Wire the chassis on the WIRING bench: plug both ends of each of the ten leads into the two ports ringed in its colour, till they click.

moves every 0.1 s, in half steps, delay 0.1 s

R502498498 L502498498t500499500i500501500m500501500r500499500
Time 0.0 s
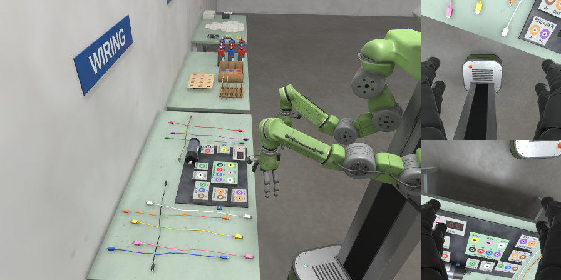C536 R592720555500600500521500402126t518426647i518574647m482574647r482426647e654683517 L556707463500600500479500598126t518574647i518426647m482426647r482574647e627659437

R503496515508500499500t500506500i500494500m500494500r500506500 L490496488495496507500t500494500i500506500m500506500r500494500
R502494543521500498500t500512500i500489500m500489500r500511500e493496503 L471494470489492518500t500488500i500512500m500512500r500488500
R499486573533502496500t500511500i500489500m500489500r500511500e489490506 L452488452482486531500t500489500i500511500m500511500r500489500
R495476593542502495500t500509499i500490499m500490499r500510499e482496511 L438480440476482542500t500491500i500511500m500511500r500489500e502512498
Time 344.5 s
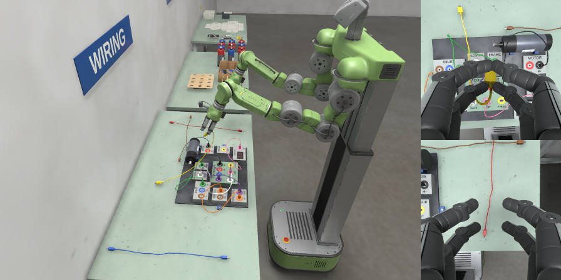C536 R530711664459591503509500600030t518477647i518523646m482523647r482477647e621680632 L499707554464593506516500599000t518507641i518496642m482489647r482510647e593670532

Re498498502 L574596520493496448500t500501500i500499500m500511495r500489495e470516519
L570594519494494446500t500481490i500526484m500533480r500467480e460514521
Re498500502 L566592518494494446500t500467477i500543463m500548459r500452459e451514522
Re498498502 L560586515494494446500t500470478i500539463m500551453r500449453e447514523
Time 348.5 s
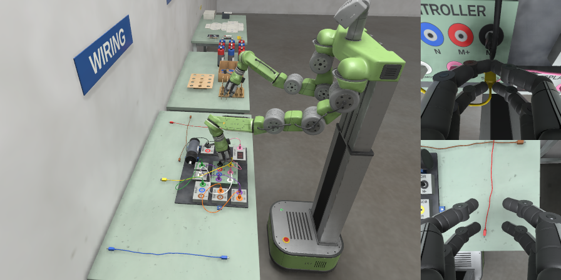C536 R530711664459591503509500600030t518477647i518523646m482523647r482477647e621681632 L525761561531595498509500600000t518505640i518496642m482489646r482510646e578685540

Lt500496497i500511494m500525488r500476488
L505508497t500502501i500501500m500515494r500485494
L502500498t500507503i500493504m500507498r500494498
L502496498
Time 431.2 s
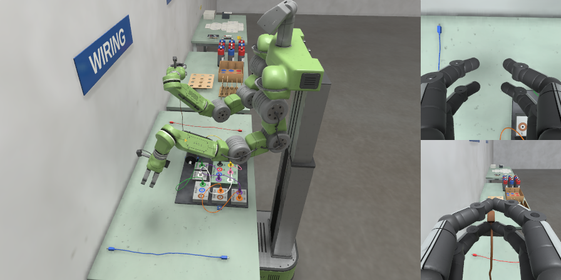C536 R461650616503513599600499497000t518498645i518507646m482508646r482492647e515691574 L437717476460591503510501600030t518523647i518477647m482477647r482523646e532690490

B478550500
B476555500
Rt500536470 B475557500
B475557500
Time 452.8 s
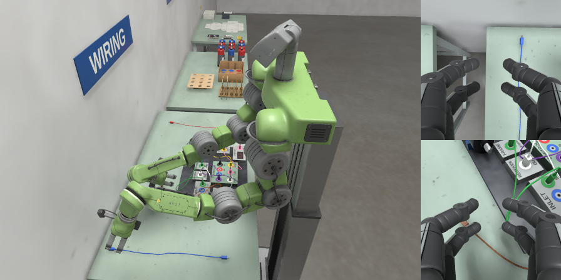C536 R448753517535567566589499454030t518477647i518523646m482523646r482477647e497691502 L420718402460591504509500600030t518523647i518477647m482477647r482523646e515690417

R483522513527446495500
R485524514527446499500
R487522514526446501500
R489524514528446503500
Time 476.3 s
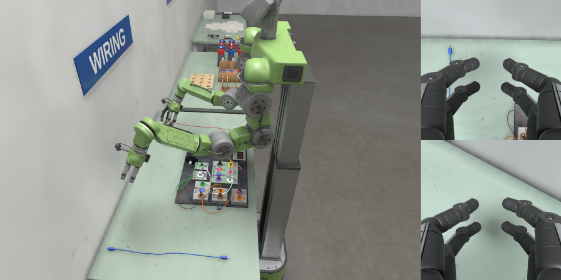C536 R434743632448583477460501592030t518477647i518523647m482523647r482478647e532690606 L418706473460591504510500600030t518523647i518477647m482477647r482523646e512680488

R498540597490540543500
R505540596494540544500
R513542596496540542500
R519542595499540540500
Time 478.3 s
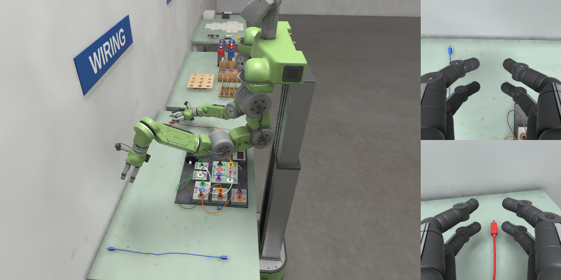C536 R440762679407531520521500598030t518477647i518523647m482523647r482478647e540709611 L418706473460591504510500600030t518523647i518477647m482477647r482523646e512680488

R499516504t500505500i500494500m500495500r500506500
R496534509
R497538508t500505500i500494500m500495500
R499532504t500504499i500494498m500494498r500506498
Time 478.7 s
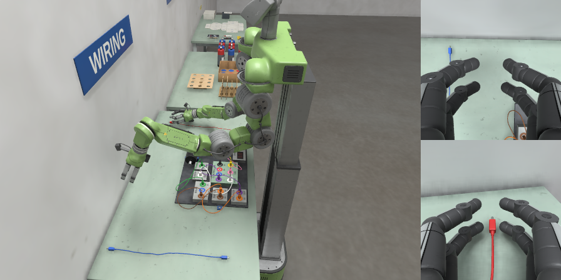C536 R439767680407530520521500598021t518481647i518518647m482519647r482482647e538709613 L418706473460591504510500600030t518523647i518477647m482477647r482523646e512680488

R502524500t500512496i500482493m500482493r500518493
R502514498t500502499i500496499m500496499r500505499
R502506498t500498501i500505502m500504502r500495502
Rm500508503r500491503
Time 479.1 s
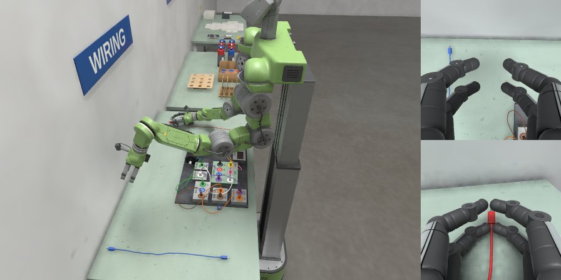C536 R439772680407530520521500598004t518488645i518508644m482510644r482491644e536709616 L418706474460591504510500600030t518523647i518477647m482477647r482523646e512680488

Rm500507503r500491503
Rm500505502r500493502
hold
R500500498m500503501r500495501
R502498498t500502500i500497500m500498500r500501500
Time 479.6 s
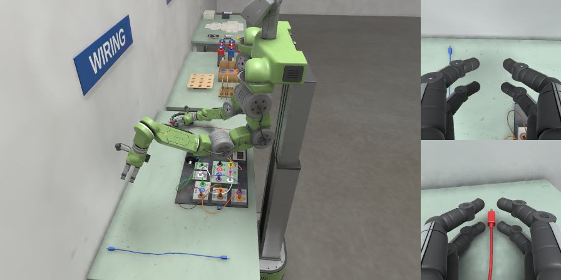C536 R439771680407530520521500598015t518485646i518516647m482516647r482484647e536709616 L418706473460591504510500600030t518523647i518477647m482477647r482523646e512680488

Rt500504500i500495500m500495500r500505500
Ri500495500m500494499
Rt500504501i500495500m500494500r500506500
Rt500504501i500495500m500494500r500506500
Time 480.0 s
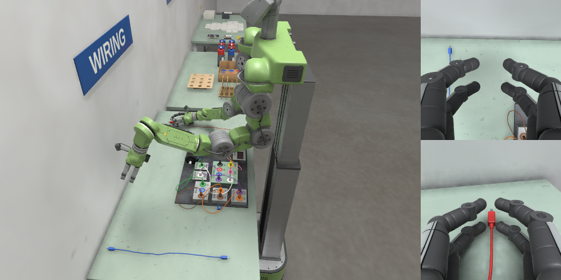C536 R439771680407531520521500598008t518488646i518512647m482513647r482486647e536709616 L418707473460591504510500600030t518523647i518477647m482477647r482523646e512680488

Rt500505500i500495500m500495500r500506500
Rt500506500i500495500m500494500r500507500
Rt500505498i500494498m500493497r500508497
Rt500508496i500489495m500487494r500513494
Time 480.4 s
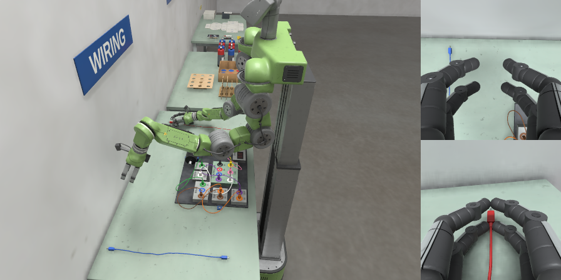C536 R439771680407531520521500598000t518493647i518507647m482509648r482490648e536709616 L418706473460591504510500600030t518523647i518477647m482477647r482523646e512680488

Rt500509496i500487494m500485493r500515493
Rt500509496i500486494m500484493r500516493
Rt500510495i500485493m500483492r500517492
Rt500511495i500484492m500482491r500518491
Ri500483492m500481491r500520491
R500490498t500512494i500482491m500479490r500521490
R500482498t500513493i500481490m500478489r500522489
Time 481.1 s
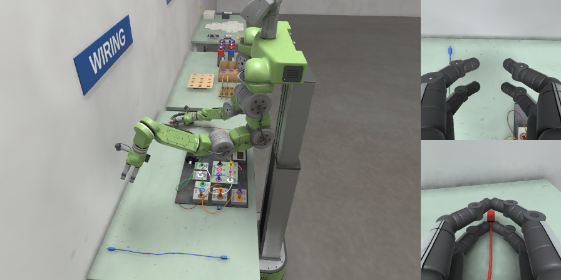C536 R439771680407531520521500598000t518495646i518506647m482508647r482492647e536709616 L418706473460591504510500600030t518523647i518477647m482477647r482523646e512680488

R502466500t500514493i500479489m500477488r500523488
R500458500t500515492i500478488m500476487r500524487
R496464491499496496500t500516492i500477487m500475486r500526486
R491476482498492491500t500516491i500476486m500474485r500527485
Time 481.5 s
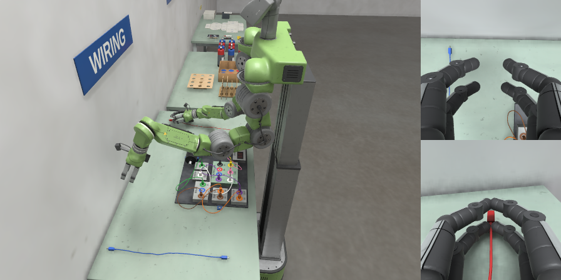C536 R439766680407531520521500598000t518495646i518506646m482507647r482492648e538709613 L418706474460591504510500600030t518523647i518477647m482477647r482523646e512680488

R487478473497490485500t500517490i500475485m500472484r500528484
R482476466497486481500t500518490i500474484m500471483r500529483
R480470454497482473500i500473483m500470482r500530482
R482464444496478467500t500519489i500472482m500469481r500531481
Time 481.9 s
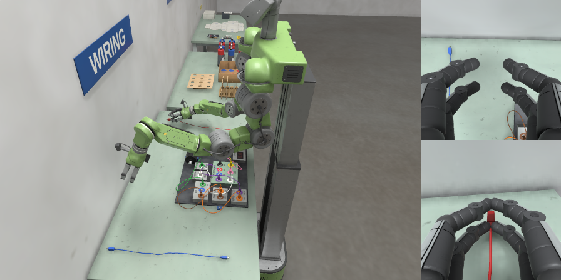C536 R436761675410541513514500599000t518496646i518506646m482507647r482492647e538706611 L418706473460591504510500600030t518523647i518477647m482477647r482523646e512680488

R485460436499474459500t500520488i500471481m500468480r500532480
R488460431500470455500t500521488i500470481m500467480r500533479
R493460428502468454500t500522487i500469480m500466478r500534478
R497464426505468452500i500468479r500535477
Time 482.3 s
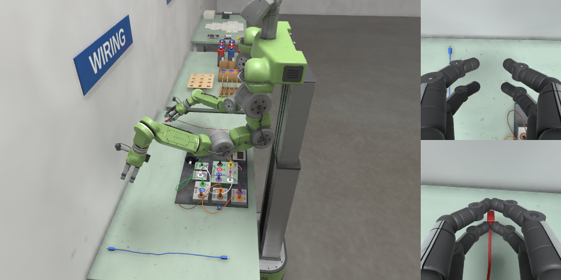C536 R433755663421561499499499600000t518496646i518505646m482507647r482492647e536699611 L418706473460591504510500600030t518523647i518477647m482477647r482523646e512680488

R503468427507468450500t500523486i500467478m500465476r500536476
R509468427509468451500t500524485i500466477m500464475r500537475
R516470426513468454500i500465476m500463474r500538474
R520472424514466456500t500525484i500464475m500462473r500539473
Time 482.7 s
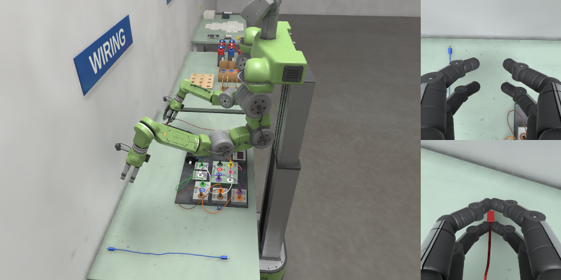C536 R434748646453587488474499596000t518496646i518505646m482507647r482492647e528690611 L418707473460591504510500600030t518523647i518477647m482477647r482523646e512680488

R524474423516466456500t500526483i500463473m500461472r500540471
R529476422518466457500i500462472m500460470r500541470
R535480421522464457500t500527482i500461471m500459470r500542469
R541482422524464460500t500528481i500460470m500458468r500542468
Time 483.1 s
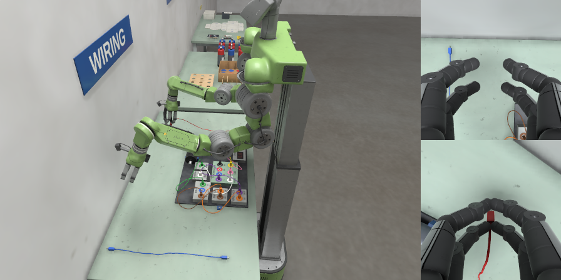C536 R439743632481598491454499589000t518496646i518505646m482507647r482492647e521683607 L418706473460591504510500600030t518523647i518477647m482477647r482523646e512680488

R547484421525464464500i500460469m500457467r500543467
R555486421525462466500t500529480i500459468m500457466r500544466
R570488419524458472500t500530479i500458466m500456464r500545464e524500458
R580490417520454477500t500530478i500457465m500455463r500546463e550520460 Le498500500
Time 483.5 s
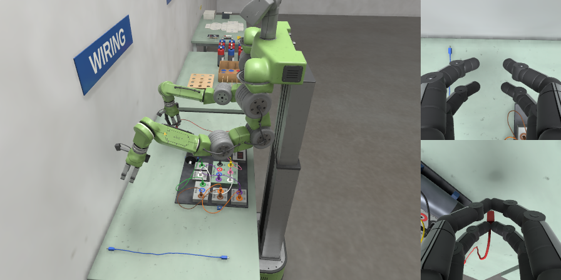C536 R450739614511599512430499572000t518496646i518505646m482507647r482492647e520678598 L418707473460591504510500600030t518523647i518477647m482477647r482523646e512680488

R592494421513454486500t500531478i500457464m500454462r500546462
R601498429505454493500t500531477i500456463m500454461r500547461
R607504438501454496500t500532477i500455462m500453460r500548460
R611512449499456496500t500532475i500455460m500452458r500548458
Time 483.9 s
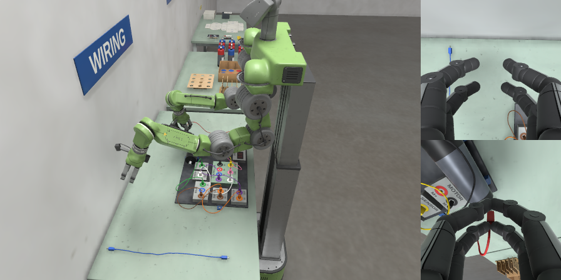C536 R468737598513595528411498545000t518497645i518505646m482507647r482492647e537681592 L418707473460591504510500600030t518523647i518477647m482477647r482523646e512680488

R615522460497458495500t500533475i500454459m500452457r500549457
R615528472499462496500t500534474i500453458m500451456r500549456
R586524483499472496500t500534474i500453457m500451455r500550455
R554518494499484496500t500534473i500452456m500450454r500551453
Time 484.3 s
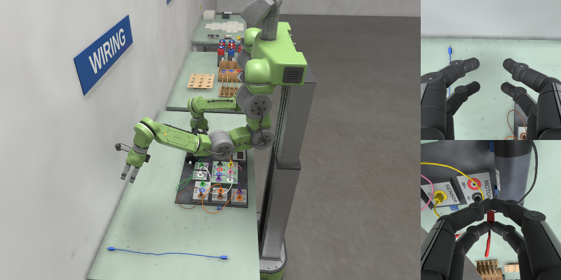C536 R491740590504595531401499516000t518497645i518505646m482507647r482492647e560683598 L418706473460591504510500600030t518523647i518477647m482477647r482523646e512680488

R525512498496492497500t500535472i500451454m500450452r500551452
Rt500536471i500451453m500449451r500552450
R504502499i500451452m500449450r500552449
Rt500536470i500450451m500448449r500552448
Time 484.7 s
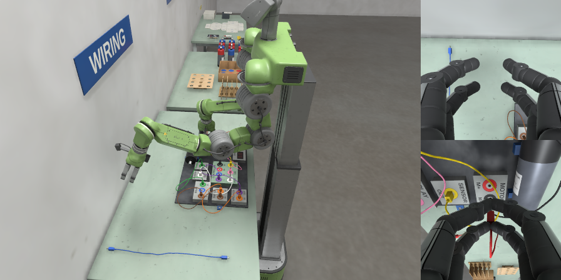C536 R497742589502595531400500509000t518497645i518505646m482507647r482492647e566685601 L418707473460591504510500600030t518523647i518477647m482477647r482523646e512680488

hold
hold
hold
hold
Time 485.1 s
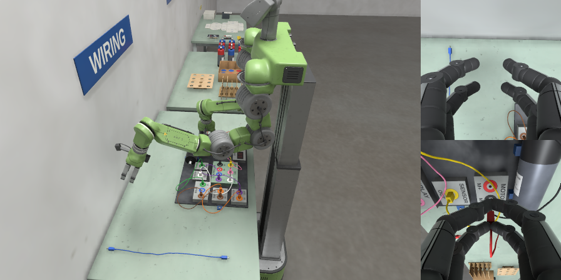C536 R498742589503595530400500509000t518497645i518506646m482507647r482492647e566685601 L418706473460591504510500600030t518523647i518477647m482477647r482523646e512680488

R502500502
hold
hold
hold
R505520472500500498500
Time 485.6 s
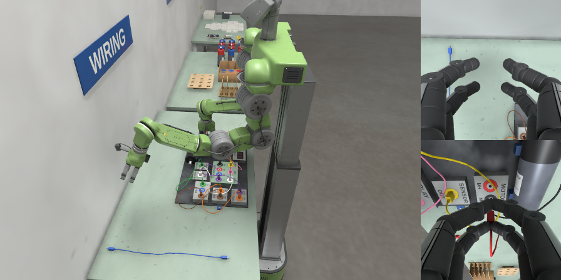C536 R498742589503595530400500509000t518497645i518506646m482507647r482492647e567685601 L418707473460591504510500600030t518523647i518477647m482477647r482523646e512680488

R507542452
R506554477
R507554518
R506548534
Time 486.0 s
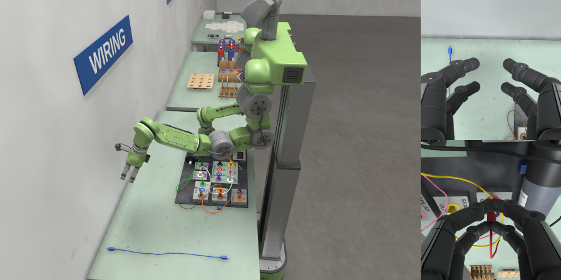C536 R498751584504595531400501509000t518497645i518506646m482507647r482492647e564687601 L418707473460591504510500600030t518523647i518477647m482477647r482523646e512680488

R506540532
R504528523
R502518513
R493508495
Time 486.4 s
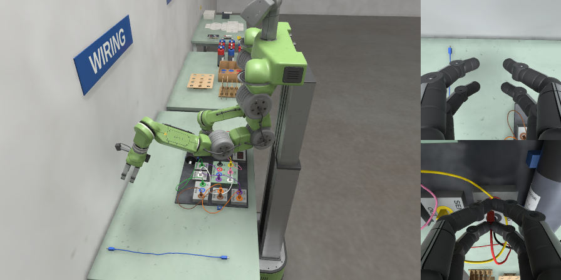C536 R499759590504595530400501509000t518497645i518506646m482507647r482492647e567691601 L418706473460591504510500600030t518523647i518477647m482477647r482523646e512680488

R486502477
R478498463
R475498459
R477498461
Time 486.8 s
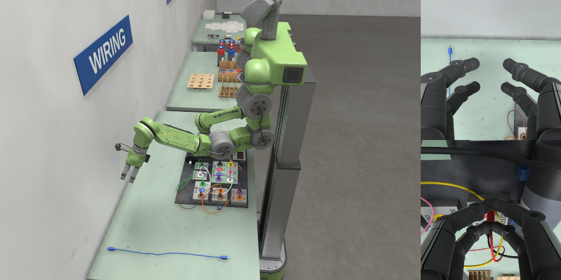C536 R496760586504595531400501509000t518497645i518506646m482507647r482492647e563692600 L418707473460591504510500600030t518523647i518477647m482477647r482523646e512680488

R483500468
R491500482
R500498498
R516496523
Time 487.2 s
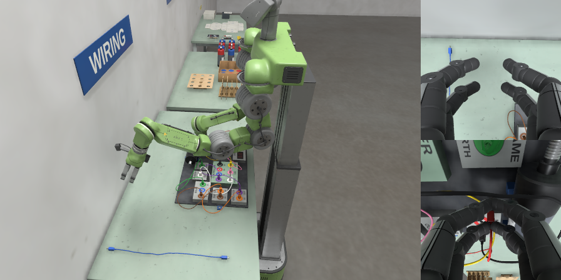C536 R492760579504595531400501509000t518497645i518506646m482507647r482492647e556692597 L418707473460591504510500600030t518523647i518477647m482477647r482523646e512680488

R530496544
R532498547
R526498535
R515500519
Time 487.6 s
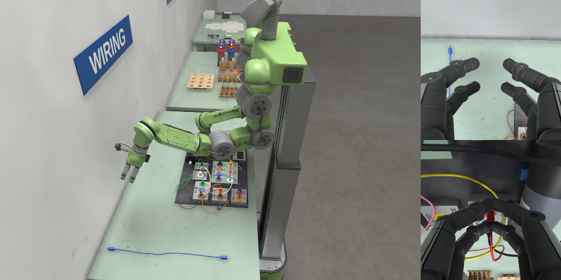C536 R497759587504595530400501509000t518497645i518506646m482507647r482492647e563691600 L418706473460591504510500600030t518523647i518477647m482477647r482523646e512680488

R505504507
R500510500
R500512500
R504510501
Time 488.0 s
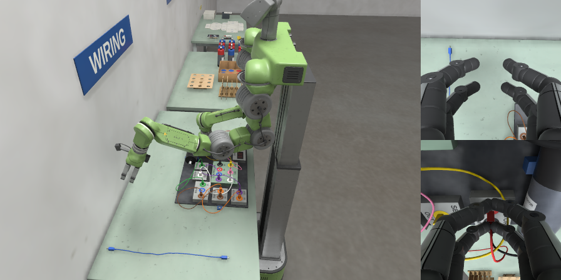C536 R498761588504595531400501509000t518497645i518506646m482507647r482492647e565691600 L418707473460591504510500600030t518523647i518477647m482477647r482523646e512680488

R506512501
hold
hold
hold
R505512505
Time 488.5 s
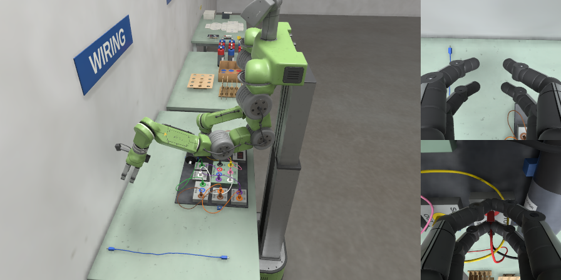C536 R498761588503595531400501509000t518497645i518506646m482507647r482492647e565692600 L418707473460591504510500600030t518523647i518477647m482477647r482523646e512680488

R505518507
R507520507e504518501 Le500498500
R507524507
R506528509
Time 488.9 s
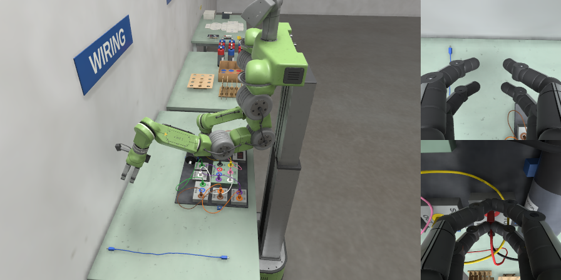C536 R498763588503595531400501509000t518497645i518506646m482507647r482492647e565693600 L418707473460591504510500600030t518523647i518477647m482477647r482523646e512679488

R509524508
R508526510
R508524510r500552449
R507516507
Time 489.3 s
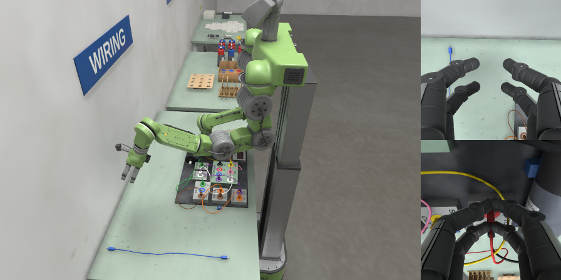C536 R498763588503595532400500509000t518497645i518506646m482507647r482492647e565694600 L419706473459591504510500600030t518523647i518477647m482477647r482523646e512679488

R505508505
R503506505
hold
hold
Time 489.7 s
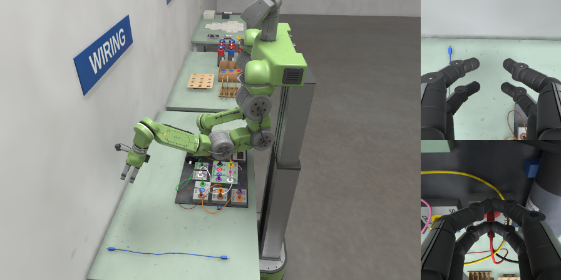C536 R498763588504595531400501509000t518497645i518506646m482507647r482492647e565693601 L418707473460591504510500600030t518523647i518477647m482477647r482523646e512680488

hold
R504504503500500500500t500536471i500450452
R504500501t500527480i500459467m500457465r500543465
Rt500506495i500484490m500482489r500518489
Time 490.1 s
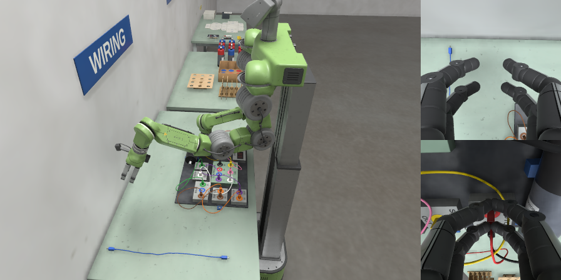C536 R498763588503595531400501509000t518497645i518506646m482507647r482492647e565693601 L418706473460591504510500600030t518523647i518477647m482477647r482523646e512679488

R504498501t500491501i500506500m500504499r500496499
R504496501t500490502i500509501m500508500r500493500
R502490500m500508500r500492500
R502480500t500496501
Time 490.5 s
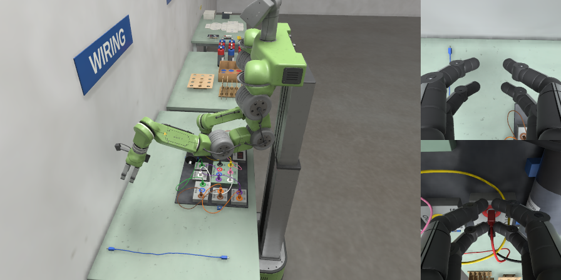C536 R498763588504595531400501509003t518490646i518509646m482511646r482490646e566693601 L418707473460591504510500600030t518523647i518477647m482477647r482523646e512679488

R500470500m500502500r500498500
R500456500
R498446498500502500500m500499500r500501500
R483446491498508502500
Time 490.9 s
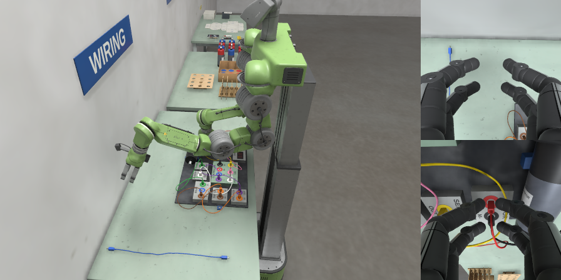C536 R498755588503595531400501509012t518486647i518514647m482515647r482485647e566691601 L418707473460591504510500600030t518523647i518477647m482477647r482523646e512679488

R462450483494514501500
R435442480489526502500
R412430480485536503500
R400426490480542507500
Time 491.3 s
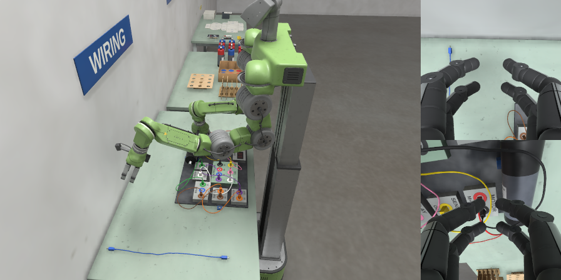C536 R490745585505596526402500519012t518486647i518514647m482515647r482485646e558687597 L418706473459591504510500600030t518523647i518477647m482477647r482523646e512679488

R398428503480546509500t500497500i500503500m500502500r500498500
R399432520479550512500t500496500i500504500m500503500r500497500
R404438533479552514500m500503500
R412446545481552517500
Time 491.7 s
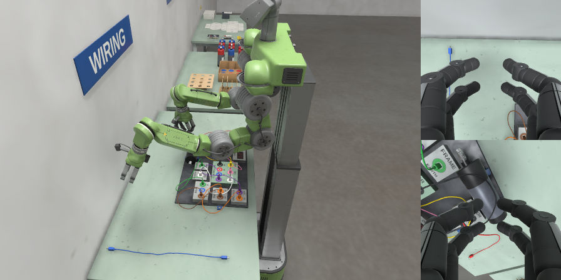C536 R465728586505600507417500555018t518483647i518517647m482517647r482483646e539681592 L418707473460591504510500600030t518523647i518477647m482477647r482523646e512679488

R417452554483552517500
R423458563484552519500
R430464572488550522500
R440468582489550524500
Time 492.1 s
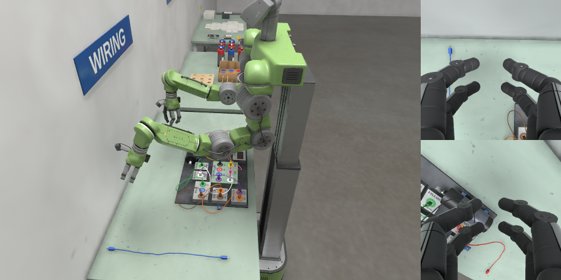C536 R447718597493600495444501583020t518482647i518518647m482518647r482482647e526676596 L418706473460591504510500600030t518523647i518477647m482477647r482523646e512679488

R449472588491552525500
R458476598493552525500
R468480608495552526500
R483486617497550526500
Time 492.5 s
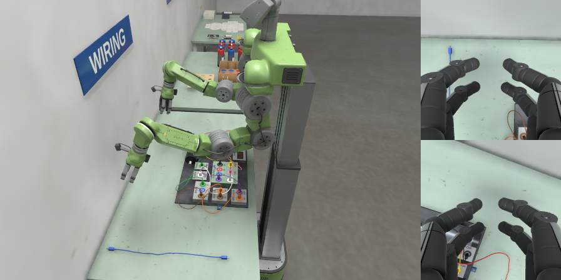C536 R435712617474596494479501598020t518482647i518518647m482518647r482482647e522676602 L418706473460591504510500600030t518523647i518477647m482477647r482523646e512679488

R497492617500546522500
R506494589503532517500
R509498552504518511500
R508502522503508505500
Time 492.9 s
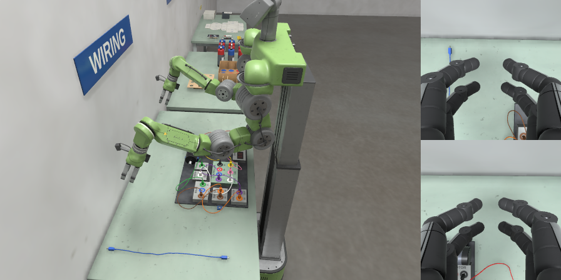C536 R434710639461592502507501600020t518482647i518518647m482518647r482482647e524678607 L418706474460591504510500600030t518523647i518477647m482477647r482523646e512679488

hold
R502500498
hold
hold
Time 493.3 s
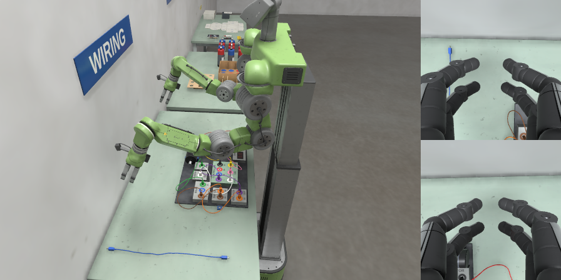C536 R434710640460592504509500600020t518482647i518518647m482518647r482482647e525679607 L418707473460591504510500600030t518523647i518477647m482477647r482523646e512679488

hold
B500504500
B499513500
B499523500
B499525500
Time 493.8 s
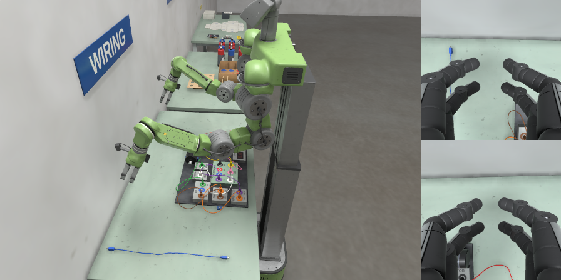C536 R434710639460592504509500600020t518482647i518518647m482518647r482482647e525679605 L418706472460591503510501600030t518523647i518477647m482477647r482523646e512679486

B499516500
hold
hold
hold
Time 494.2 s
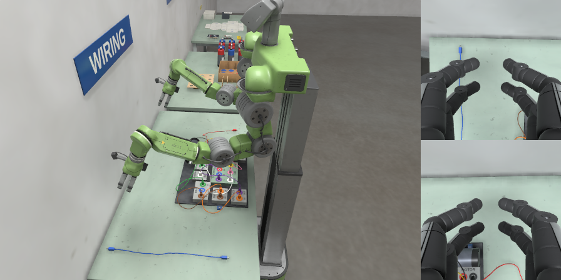C536 R434709628460591505509498600020t518482647i518518647m482518647r482482647e525679598 L418707461460591505510499600030t518523647i518477647m482477647r482523646e512679479

hold
hold
hold
hold
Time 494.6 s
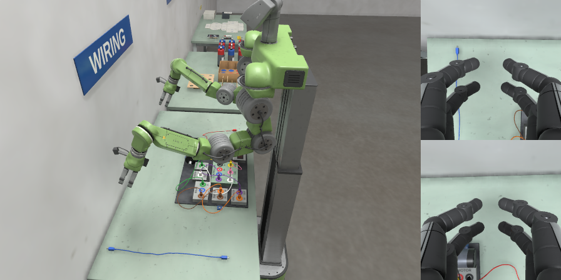C536 R434710633460592503509500600020t518482647i518518647m482518647r482482647e525679599 L418706466460591503510501600030t518523647i518477647m482477647r482523646e512679480

hold
hold
R507494518499486494500i500501500m500501500r500499500e481494517
R511486530499470486500t500495500i500505500m500505500r500495500e462482532
